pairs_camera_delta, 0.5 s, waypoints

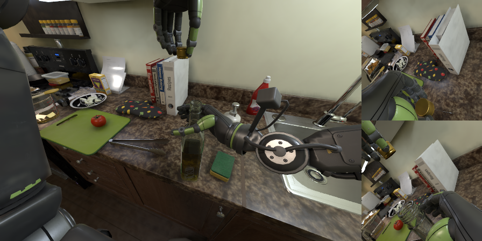R -4 -3 330, -96 9 26, 14 -62 77, 80, tips 15 -1 124, 21 94 125, 4 94 125, -13 94 122, -28 95 107. L 5 -174 295, 1 79 61, 58 49 -65, 28, tips 15 -24 124, 21 -67 126, 4 -66 125, -12 -61 122, -28 -63 110. Head 20 38. Camera 422, 0 -79 -62

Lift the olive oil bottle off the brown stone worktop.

R: position x=+2 y=+15 z=-19 rotation rx=-0.1 ry=-4.6 rz=-3.6 grip=-1 thumb thumb_x=+1 thumb_y=+1 thumb_z=+0 index index_x=+0 index_y=+0 index_z=+0 middle middle_x=+0 middle_y=+1 middle_z=+0 ring ring_x=+0 ring_y=+0 ring_z=+0 little little_x=+0 little_y=+0 little_z=+0 | L: position x=+0 y=+0 z=+0 rotation rx=+0.0 ry=+0.3 rz=+0.2 grip=-4 thumb thumb_x=+0 thumb_y=-3 thumb_z=+0 index index_x=+0 index_y=+2 index_z=+0 middle middle_x=+0 middle_y=+1 middle_z=+0 ring ring_x=+0 ring_y=-1 ring_z=+0 little little_x=+0 little_y=+0 little_z=+0 | head pan=+0.0 tilt=+0.1
